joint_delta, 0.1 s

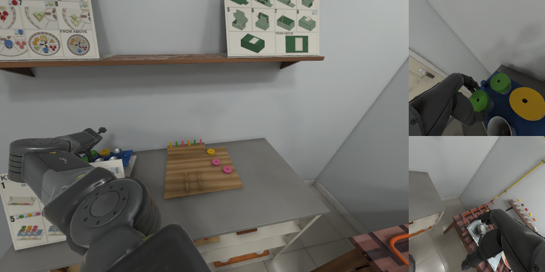R joints 126 50 -63 104 96 -115 55, 349 -233 588, 0 0 -100, 100 0 0, 96, tips 15 -12 123, 21 106 124, 4 106 125, -13 107 122, -28 104 102. L joints 94 116 -125 50 56 -56 94, -125 901 118, -13 13 -98, 70 -69 -18, 48, tips 15 -15 124, 23 -78 126, 6 -78 125, -10 -43 56, -22 -42 51. Torso joints 394. Base. Head 50 35. Camera 44 70 662, 52 63 -58, 77 -64 0

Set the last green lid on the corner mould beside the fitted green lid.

L551491506415589506366485t500490499i499505500m501504499r500500500l501501501 B500500500
